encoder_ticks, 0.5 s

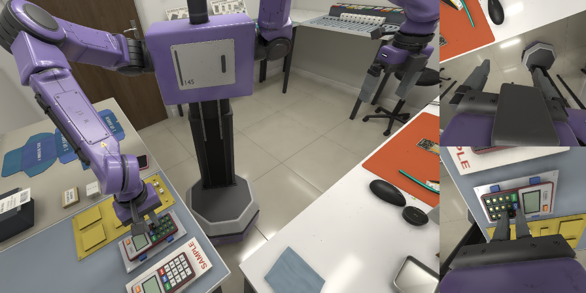R joints 126 22 25 98 115 53 -4, 515 -203 46, 0 0 -100, 49 -87 0, 16. L joints 157 -14 -53 117 51 -74 -43, 349 472 257, 0 0 -100, 0 -100 0, 94. Torso joints 778. Base. Camera 807 -6 559, -74 3 -67, 11 99 -7
3479,2299,2338,3164,3362,2646,2004,16,3831,1892,1447,3375,2625,1208,1555,94,778,0,0,2048

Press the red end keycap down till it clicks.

3425,2287,2340,3133,3354,2618,2020,16,3830,1893,1448,3377,2625,1211,1553,94,777,0,0,2047
